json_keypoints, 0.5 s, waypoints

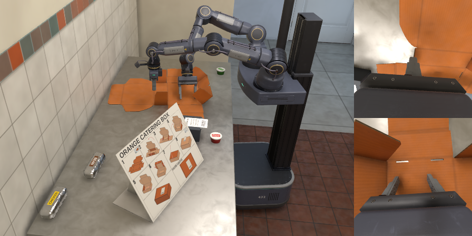R 493 49 18, -1 54 -84, 100 2 0, 75. L 690 116 119, 0 0 -100, -2 -100 0, 0. Base. Camera 690 1823 1046, -6 -83 -55, -100 6 2
{"right": {"points": [494.4, -15.9, 119.0, 445.4, 48.3, 18.2, 540.9, 50.3, 18.3]}, "left": {"points": [690.2, 116.7, 238.8, 689.8, 106.3, 118.8, 690.1, 126.3, 118.8]}, "base": [0.0, 0.0, 0.000]}

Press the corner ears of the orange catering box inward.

{"right": {"points": [494.0, -16.6, 112.1, 444.6, 46.1, 10.5, 540.3, 48.6, 10.7]}, "left": {"points": [707.3, 112.8, 185.5, 707.7, 102.5, 65.5, 708.0, 122.5, 65.5]}, "base": [0.2, -0.1, 0.000]}
